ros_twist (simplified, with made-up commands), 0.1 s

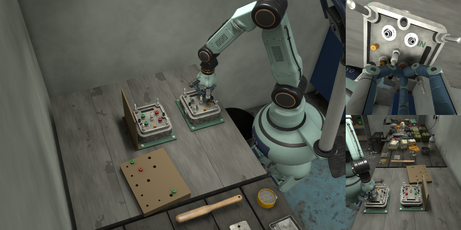R 212 -248 84, 0 0 -100, -24 -97 0, 0, tips 0 -6 130, 7 3 130, -6 4 130. Base. Camera 791 885 1287, -24 -64 -73, -94 34 1

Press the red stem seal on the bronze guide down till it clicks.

twist: {linear: {x: 0.005, y: 0.001, z: 0.170}, angular: {x: 0.00, y: 0.00, z: 0.00}}
gripper: {position: 0.000}
thumb: {thumb_x: 0.000, thumb_y: 0.000, thumb_z: 0.000}
index: {index_x: 0.000, index_y: 0.000, index_z: 0.000}
middle: {middle_x: 0.000, middle_y: 0.000, middle_z: 0.000}
cmd_vel: {linear: {x: 0.000, y: 0.000}, angular: {z: 0.00}}
